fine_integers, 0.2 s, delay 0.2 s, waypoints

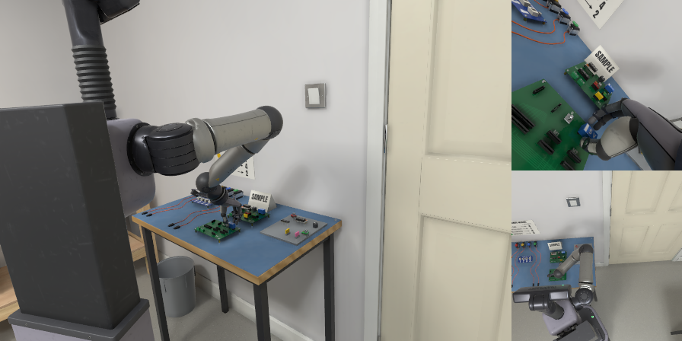R 440 -119 38, 0 2 -100, 87 -50 -1, 22, tips 13 22 104, 20 57 105, 5 56 105, -9 34 53. Base. Camera -525 -531 495, 92 29 -25, 28 -96 -7
44008,-11879,3777,-27027,-15688,-147,2228,1306,2163,10426,2030,5666,10533,503,5635,10490,-875,3436,5250,0,0,0

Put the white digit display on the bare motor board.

44436,-12767,5752,-27021,-15692,-140,2635,1311,2023,10428,2027,5794,10534,525,5698,10488,-877,3382,5518,0,9,3
